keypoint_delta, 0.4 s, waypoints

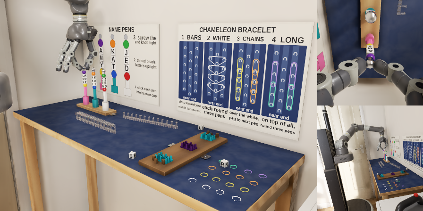R -320 153 1223, -1 100 0, -70 0 -71, 9, tips 0 -18 176, 30 96 176, 0 15 177, -30 95 177. Base. Camera 336, 0 26 97, 100 0 0

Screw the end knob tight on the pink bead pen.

R501500499496501491506501507t500506498i500500500m500492497r500500500 B500500500
